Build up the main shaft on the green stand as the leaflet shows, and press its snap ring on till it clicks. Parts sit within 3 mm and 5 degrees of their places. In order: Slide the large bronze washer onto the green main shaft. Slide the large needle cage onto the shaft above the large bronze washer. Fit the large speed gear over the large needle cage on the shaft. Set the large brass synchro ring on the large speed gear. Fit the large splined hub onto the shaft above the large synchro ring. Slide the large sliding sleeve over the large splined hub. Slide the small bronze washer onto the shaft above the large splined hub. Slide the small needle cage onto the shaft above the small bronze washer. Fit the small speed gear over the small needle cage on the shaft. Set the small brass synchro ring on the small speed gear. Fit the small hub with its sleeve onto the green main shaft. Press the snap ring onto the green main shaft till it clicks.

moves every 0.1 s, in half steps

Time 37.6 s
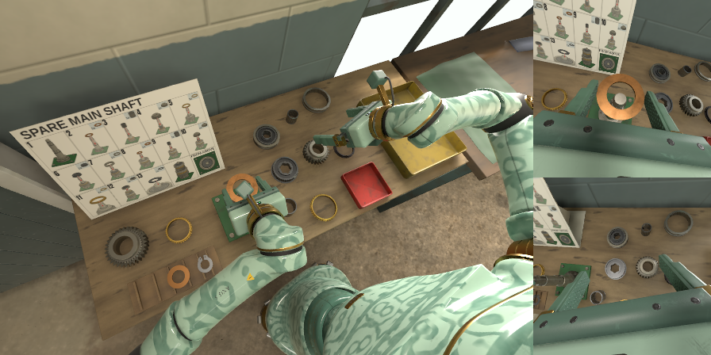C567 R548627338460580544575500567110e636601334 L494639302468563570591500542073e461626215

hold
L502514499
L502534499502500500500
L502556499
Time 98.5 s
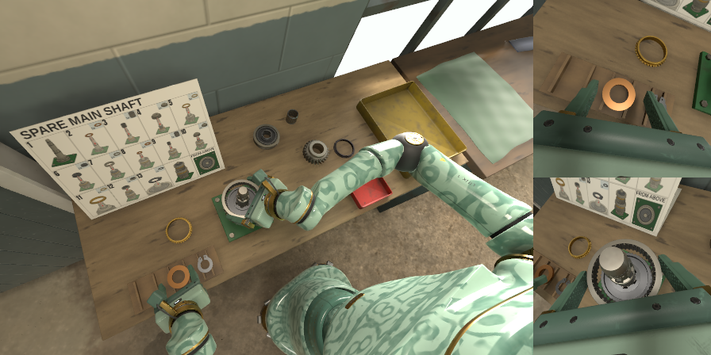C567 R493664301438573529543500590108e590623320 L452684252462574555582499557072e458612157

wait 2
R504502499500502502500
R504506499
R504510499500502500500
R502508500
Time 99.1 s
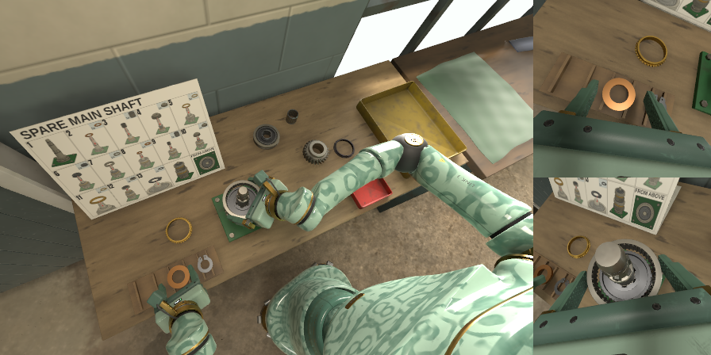C567 R493665301438573530544500590108e590624319 L452684252462574555582499557072e458612157

R502508500
R500508500
R502508500
R502508499
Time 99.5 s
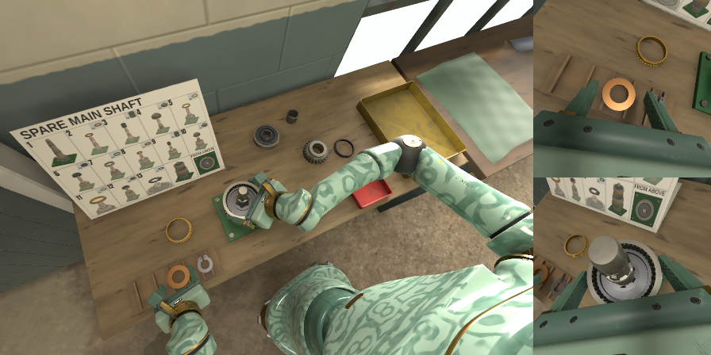C567 R493668301439573530544500590108e590625319 L452684252462574555582499557072e458612157

R502508499
R502510499
R502510499
R502508499
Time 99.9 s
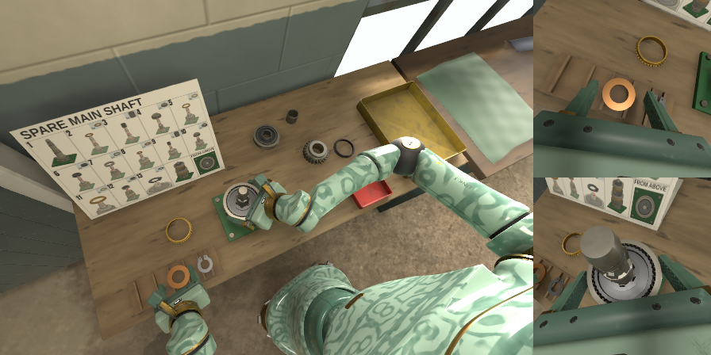C567 R493670301438573530544500590108e591626319 L452684252462574555582499557072e458612157

R502504500
hold
hold
L499504504500504500500
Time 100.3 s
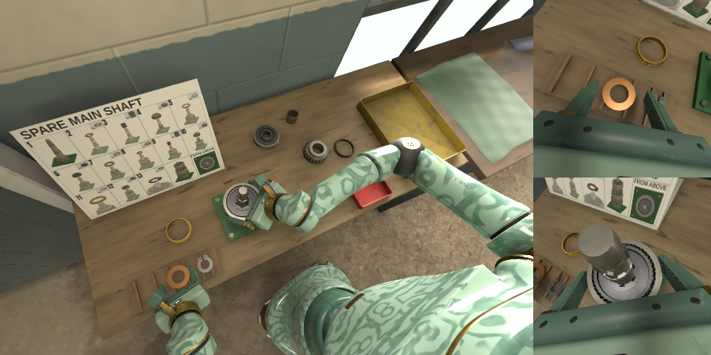C567 R493670301438573530544500590108e591626319 L452684252462574555582499557072e458612157

L497508505500510500500
L494516507500514500500
L494522507500514502500
L499524506
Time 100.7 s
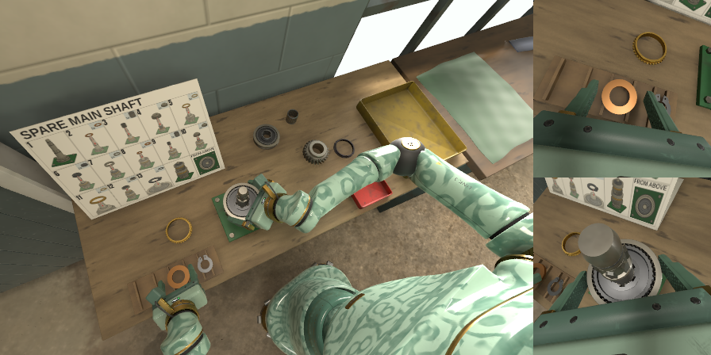C567 R493670301438573530544500590108e591626319 L451687253467574558587500550072e458612158

R500504500500500500510 L500522502500504500460
R500502500 L500514500500502500460
R502496499 L500502500500500500460
R514494493 L502486499500500500490
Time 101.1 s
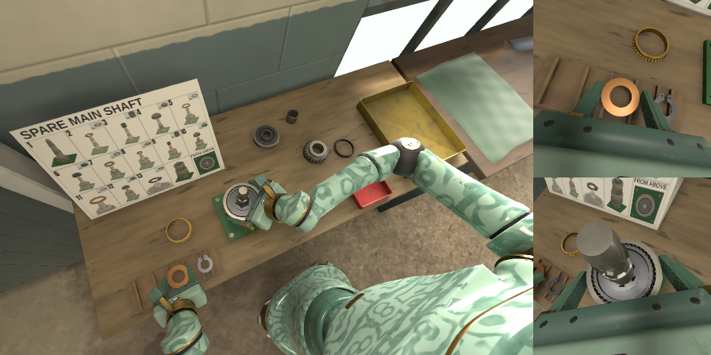C567 R493671301438573530544500590110e591626318 L451690254468574559588500548059e457614159

R526496488 L503466503500500500490
R539492482 L511440515500500500490
R546486478 L522424530500502500500
R550476479 L532418547
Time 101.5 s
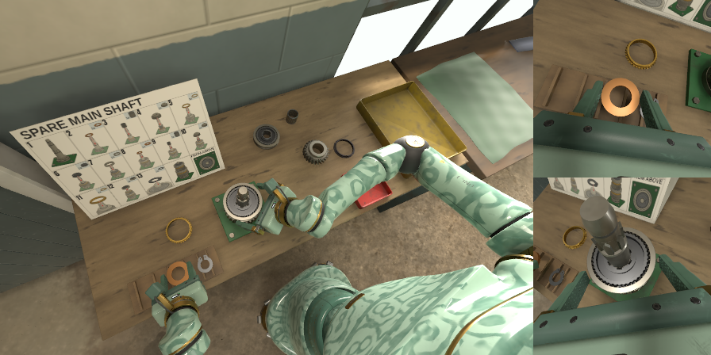C567 R500669298438573530544500590110e595627321 L453679257468574559588500548059e457611158

R549470485500500500460 L542420559500504500500
R544470504500502500460 L547422569500504500500
R541476526500504498465 L547420571500504500500
R538484558499504498500 L549420571500504500500
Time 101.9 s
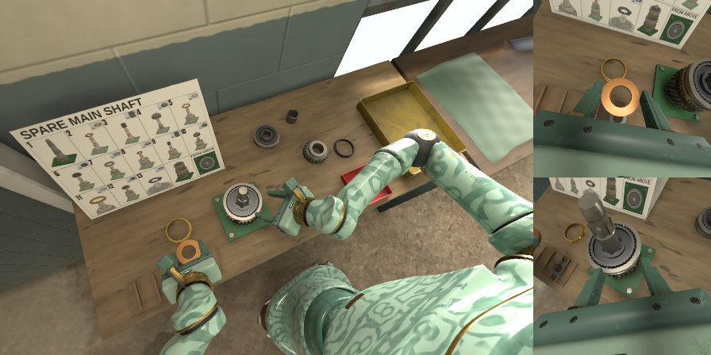C567 R510663298439573531545500589057e601624325 L462663270470574560589500545059e454613169

R536488581499506498500 L549422569500504500500
R536496599499508498500 L551424570e488488596
R535504605499512498500 L553424570500502500500
R532514606500514498500 L558428569500504500500
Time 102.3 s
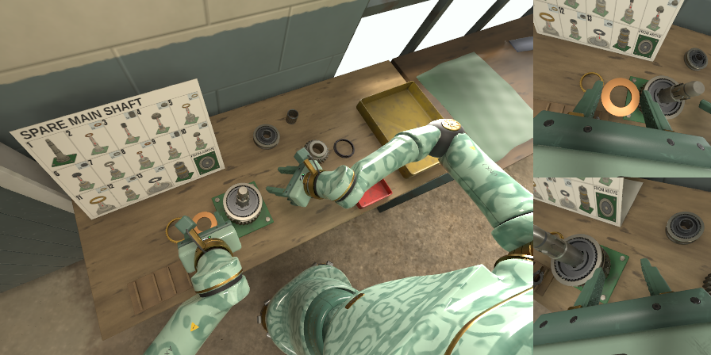C567 R517663317442574533550501587057e614621330 L473647284471575560590500543059e451611189

R533516604500516500500 L562434570
R533520604500518500500 L561450562502502500500
R531522606500518500500 L562468552
R531524606500518498500 L560488543
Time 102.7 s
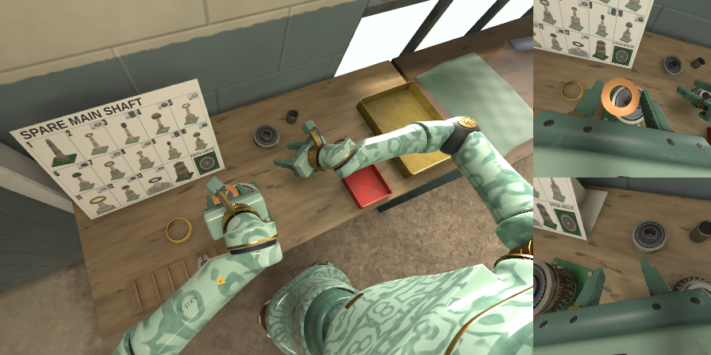C567 R523667339446574540560500580057e623620331 L486636297472574561591500542059e454606209

R531524604500520500500 L554504533
R531524602500520500500 L536516521
R529524601500520500500 L520522509
R529526603500520500500 L508514502
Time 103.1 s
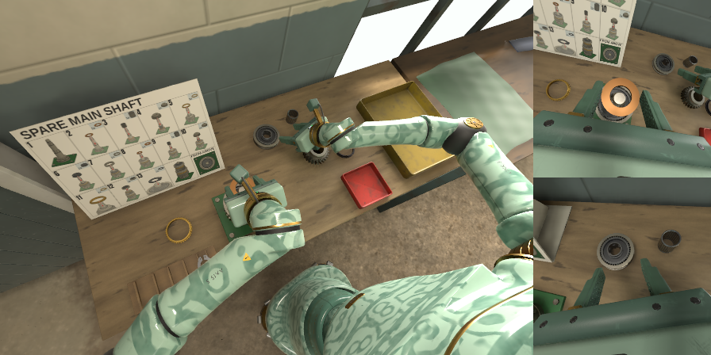C567 R530672361453575547571500571057e627621331 L494639303472574561591500542059e458608219

R529526603500520500500 L502504499
R530526600500520498500 L500500498
R528524591500518498500
R521518569500514500500
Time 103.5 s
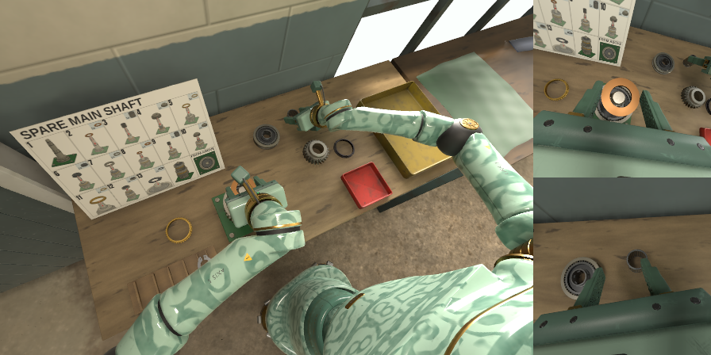C567 R536678382461576552580500560057e624622331 L494640303472574561591500542059e458608219

R512512544502508500500
R506504520502504500500
hold
R500498500
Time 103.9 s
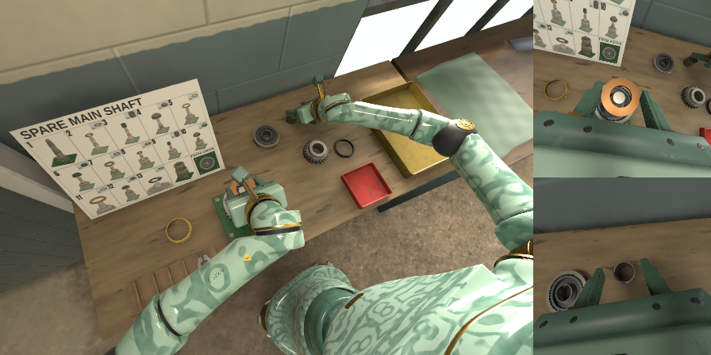C567 R538680389463575554582500557057e623622330 L494640303472574561591500542059e458608219

hold
L500500498
L500508498
L499520498
L499538498
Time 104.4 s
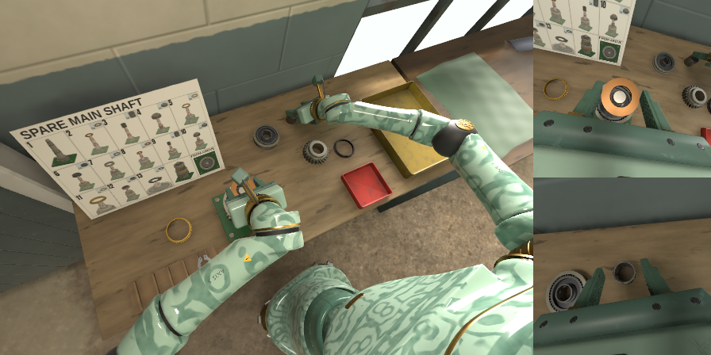C567 R538680389463575554582500557057e622622330 L494642302472574561591500542059e458610218

L500548498
L500544498
L500530498
L500514498
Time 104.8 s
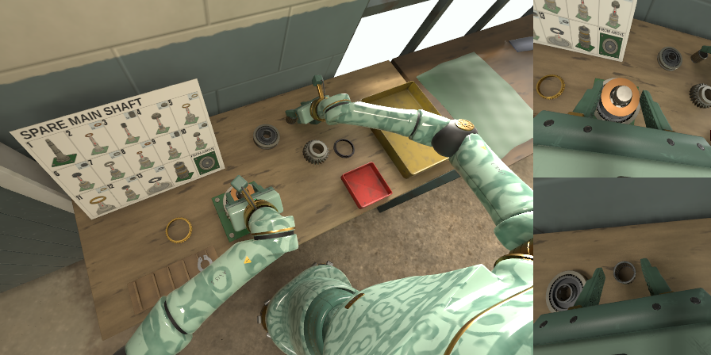C567 R537680389463575554582500557057e622622330 L494651302472574561591500542059e458615217

L502504499
hold
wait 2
L500502498
L500508500
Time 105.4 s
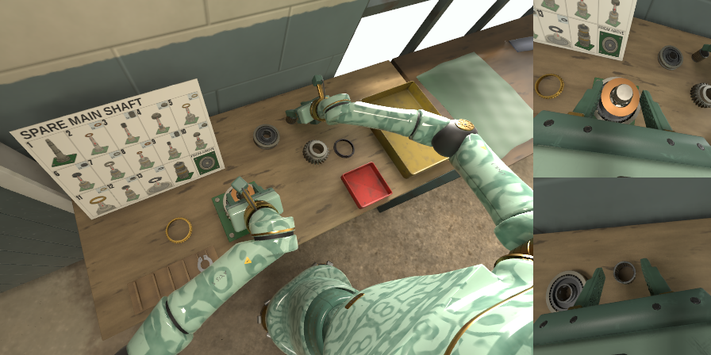C567 R537680389463575554582500557057e622622330 L494652302472574561591500542059e458615217

L500510500
L500510498
L502510499
L500510498
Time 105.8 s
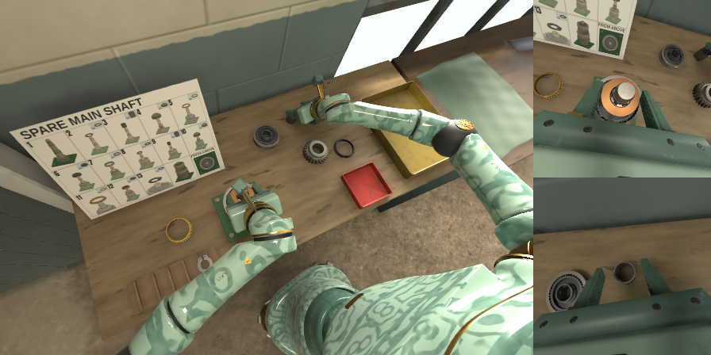C567 R537680389463575554582500557057e622622330 L494654302472574561591500542059e459617217

L500510498
L500510498
L500510500
L500510500
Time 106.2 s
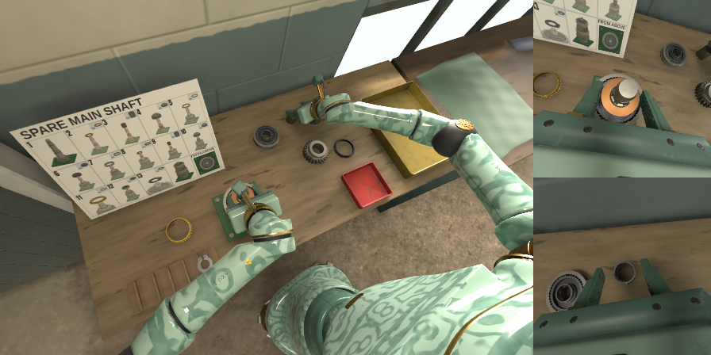C567 R537680389463575554582500557057e622622330 L494657302472574561591500542059e459618216

L500510498
L500510498
L500510498
L502510499
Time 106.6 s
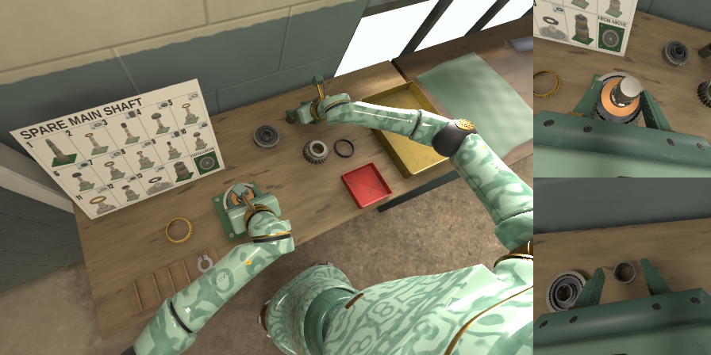C567 R537680389463575554582500557057e622622330 L494659302472574561591500542059e459620216

L502510499
L502510500
L500508500
L500508498
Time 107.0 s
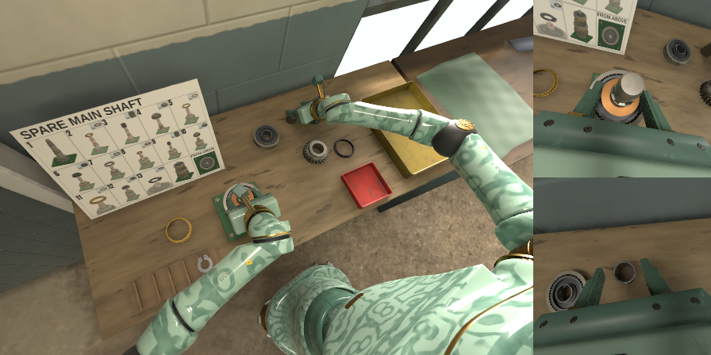C567 R537680389463575554582500557057e622622330 L494661303472574561591500542059e459621216

L500510498
L500510498
L500510500
L500510500
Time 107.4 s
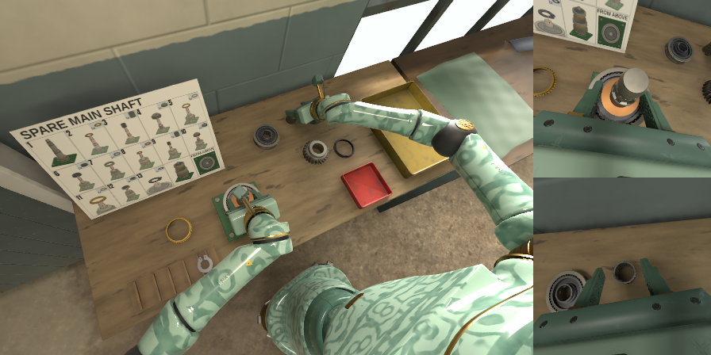C567 R537680389463575554582500557057e622622330 L494664302472574561591500542059e460622215

L502510499
L500508498
L500506498
L500506498498500500500
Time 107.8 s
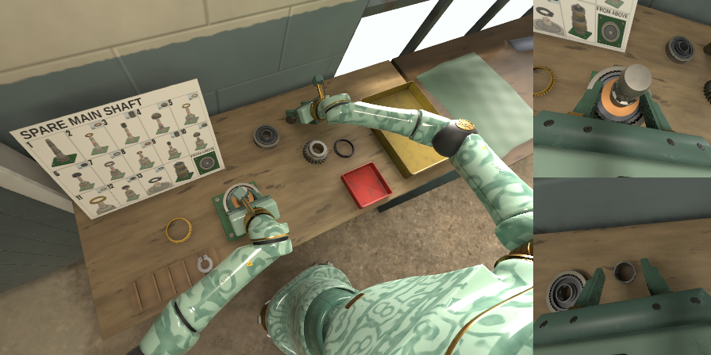C567 R538680389463575554582500557057e622622330 L494665303472574561591500542059e460623215

hold
hold
R498504501500496500500
R495512503500490500500
R493522504500486500500
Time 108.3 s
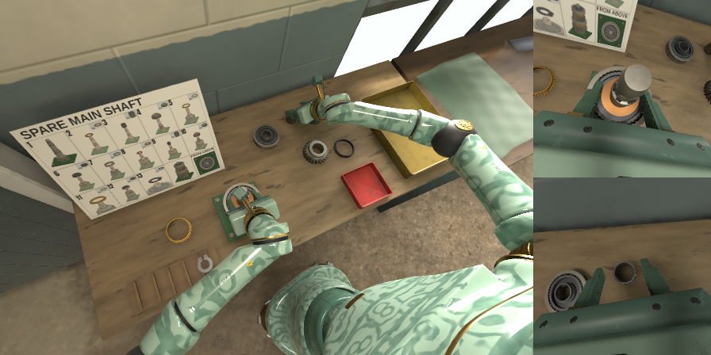C567 R537681389461575553580500560057e622623330 L494665303472574561591500542059e460623215

R494528507498486500500
R497532503498490500500
R498532501500496500500
R498530500
